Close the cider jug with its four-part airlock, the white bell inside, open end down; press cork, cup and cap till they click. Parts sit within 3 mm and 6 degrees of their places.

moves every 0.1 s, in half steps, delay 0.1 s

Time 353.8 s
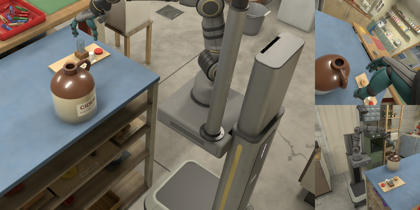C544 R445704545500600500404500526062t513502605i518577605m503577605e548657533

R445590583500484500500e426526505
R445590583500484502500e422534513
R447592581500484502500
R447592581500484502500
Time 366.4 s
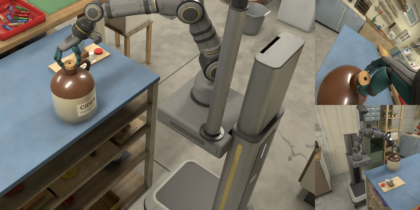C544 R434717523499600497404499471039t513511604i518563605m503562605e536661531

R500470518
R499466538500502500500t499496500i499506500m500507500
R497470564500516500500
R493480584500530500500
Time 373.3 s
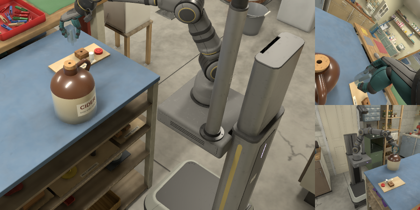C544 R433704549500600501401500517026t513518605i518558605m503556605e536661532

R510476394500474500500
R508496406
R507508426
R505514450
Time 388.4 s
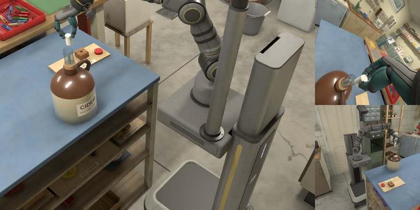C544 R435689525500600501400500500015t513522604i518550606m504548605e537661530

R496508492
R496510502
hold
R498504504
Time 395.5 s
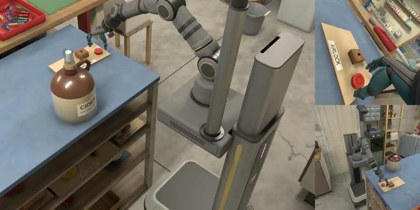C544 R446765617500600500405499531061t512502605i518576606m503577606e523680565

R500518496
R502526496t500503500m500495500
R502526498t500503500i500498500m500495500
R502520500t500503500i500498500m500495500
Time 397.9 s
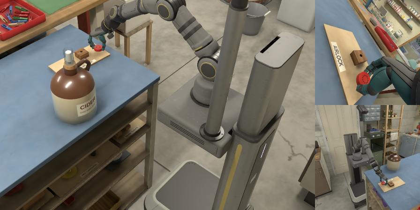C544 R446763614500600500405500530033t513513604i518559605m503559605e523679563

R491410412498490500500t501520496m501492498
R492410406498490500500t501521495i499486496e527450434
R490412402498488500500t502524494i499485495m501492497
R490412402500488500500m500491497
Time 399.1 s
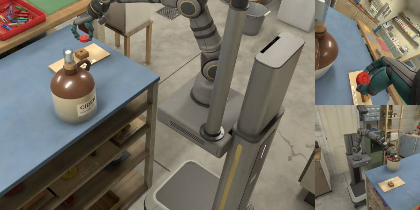C544 R440716564500600500401500510032t513513604i518558605m503558605e539659537

R490412402500488500500
R490416402498488500500
R490428396498488500500
R488440392498490500500
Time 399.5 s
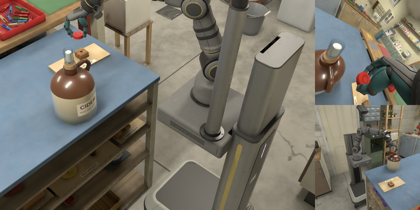C544 R438703549500600500400500504032t513513604i518558605m503558605e541659535

R488460394
R488478404500496500500
R493492424
R495500446
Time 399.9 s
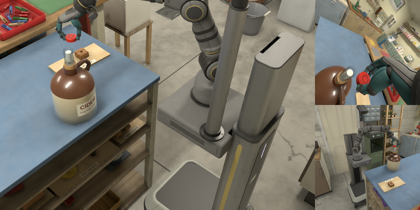C544 R435695530500600500400500500032t513513604i518558605m503558605e539659531

R496506472
R494510492
R496508502
R498506506
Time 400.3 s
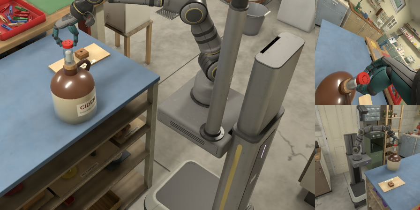C544 R434695523500600500400500500032t513513604i518558605m503558605e538660529

Rt500524494
R500500504
hold
hold
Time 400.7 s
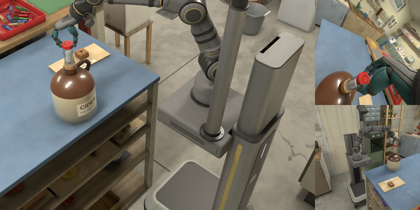C544 R434696523500600500400500500032t512513604i518558605m503558605e538660529

hold
hold
R500498504
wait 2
Rt503524494m502491496
hold
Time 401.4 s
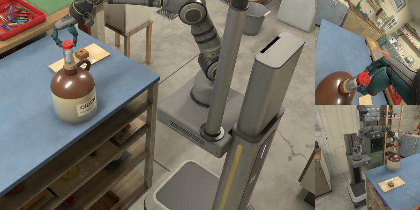C544 R434696523500600500400500500032t512513604i518558605m503558605e538660529

hold
R498508502504500488500
R494514500506500478500
R492520498506500476500
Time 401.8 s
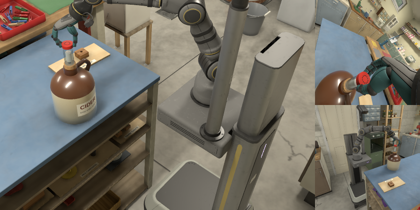C544 R434697523503600501400503500032t513513604i518558605m504558605e537661529

R494518500502500484500
R502512502500500492500
R508506504
R508504502500500506500
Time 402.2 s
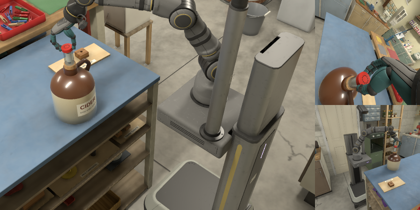C544 R433700523513599502401513500032t513513604i518558605m504558605e530664528

R508502502500500514500
R508502502500500522500
R506502502498500524500
R504502502498500518500
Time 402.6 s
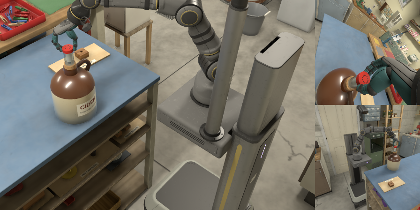C544 R434700523502600502400502500032t513514604i518558605m504558605e537661528

hold
hold
hold
Rt503527493i498483495m500490497
R502504502t503530492i498481494m500489497
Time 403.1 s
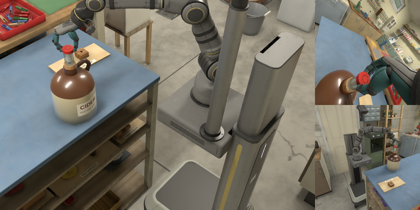C544 R434701523498600502400498500032t513513604i518558605m504558605e539660529

R502508502t503530491
R502510502m500489496
R500508502t502530491i500480493
R500510502
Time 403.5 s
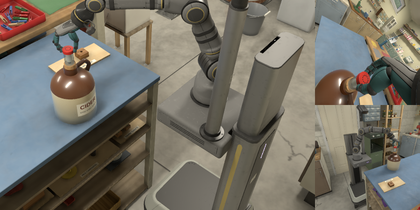C544 R434702523498600502400498500032t514514604i516558605m504558605e539659529

R500514502
R502516502
R500500502500500500500
hold
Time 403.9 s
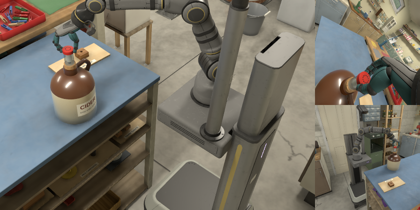C544 R434702523498600502400498500031t514514604i516558605m503558605e539659529

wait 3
Rt501530491
Rt500529492i500481494
R502498502t500514498i500491498m501495499
Rt501500500i500501500m500500501
Rt500499500m500501500
R502500502t500499500i500501500m500501500
Rt500498500i500501500m500502499
R502498502t500497500i500503500m500503500
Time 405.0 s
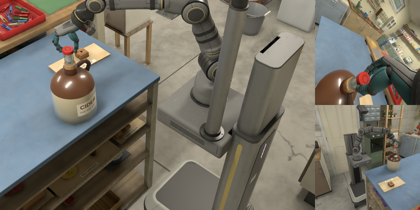C544 R434702523498600502400498500037t514511605i516561605m503560606e539659529

R502492502t500493499i500510499m500511499
R500486504t499490500i501514500m500515500
R502472504t499490500i501514500m500515500
R506458504t499494500m501509500
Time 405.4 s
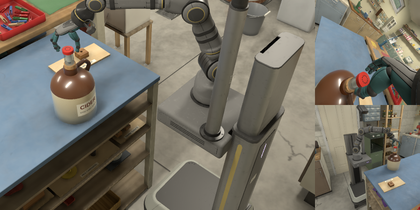C544 R434700523498600502400498500057t513503604i517573605m503573605e539659529

R524446504
R548442503m500501500
R566450503
R570464503
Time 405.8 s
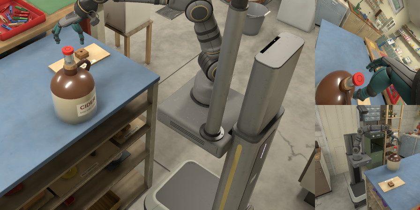C544 R440691523498600502400498500067t513499604i517578605m503579605e545657530

R556478503
R540488503t500501500
R522494504
hold
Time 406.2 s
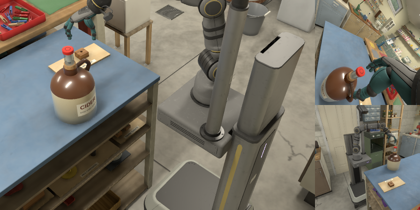C544 R448688523497600502400497500066t513500604i517578605m503579605e552655532

R504498502500500498500
hold
hold
hold
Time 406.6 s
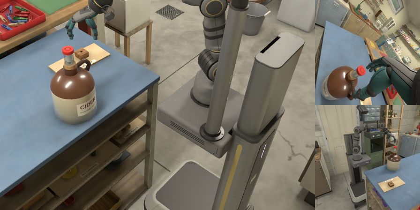C544 R449688523498600502400498500066t513500604i517578605m503579605e553655532

hold
hold
hold
hold
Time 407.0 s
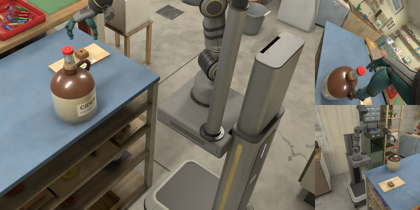C544 R449688523498600502400498500066t513500604i517578605m503579605e553655532

hold
hold
hold
hold
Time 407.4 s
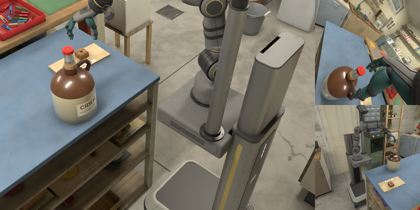C544 R449688523498600502400498500066t513500604i517578605m503579605e553655532

done
